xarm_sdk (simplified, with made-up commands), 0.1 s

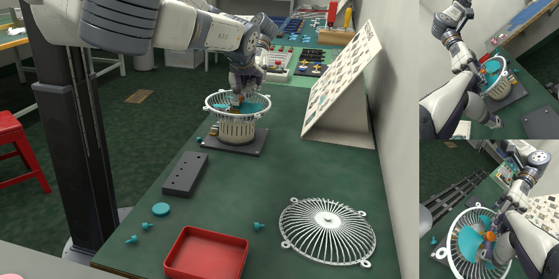R 434 2 110, 2 0 -100, -4 100 0, 10, tips 18 29 106, 18 63 108, 6 45 62, -10 42 56, -22 42 51. L 429 97 99, 2 -29 -96, -3 96 -29, 62, tips 15 6 125, 14 -99 126, 6 -43 74, -10 -41 66, -21 -39 60. Base. Camera 628 -820 459, -28 83 -48, 95 32 0
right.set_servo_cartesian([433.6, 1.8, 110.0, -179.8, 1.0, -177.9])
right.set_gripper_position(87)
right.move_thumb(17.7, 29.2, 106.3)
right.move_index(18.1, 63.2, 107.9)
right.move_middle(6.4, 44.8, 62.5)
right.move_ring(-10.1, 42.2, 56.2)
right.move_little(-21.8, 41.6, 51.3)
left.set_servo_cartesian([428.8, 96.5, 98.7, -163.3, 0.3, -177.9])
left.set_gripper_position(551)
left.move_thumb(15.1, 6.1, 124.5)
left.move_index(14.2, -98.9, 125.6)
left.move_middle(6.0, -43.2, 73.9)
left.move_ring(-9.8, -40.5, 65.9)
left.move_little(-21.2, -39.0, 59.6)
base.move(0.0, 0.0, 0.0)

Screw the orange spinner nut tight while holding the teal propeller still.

right.set_servo_cartesian([435.7, 1.4, 106.9, -179.8, 0.9, -192.4])
right.set_gripper_position(0)
right.move_thumb(17.3, 32.8, 104.1)
right.move_index(18.8, 57.2, 105.3)
right.move_middle(6.4, 44.8, 62.4)
right.move_ring(-10.6, 42.8, 55.6)
right.move_little(-21.3, 41.3, 51.7)
left.set_servo_cartesian([427.3, 95.1, 93.2, -164.8, 0.2, -178.2])
left.set_gripper_position(518)
left.move_thumb(15.1, 6.0, 124.5)
left.move_index(16.3, -92.4, 127.2)
left.move_middle(6.0, -43.8, 74.6)
left.move_ring(-9.9, -40.6, 65.4)
left.move_little(-21.0, -38.9, 59.6)
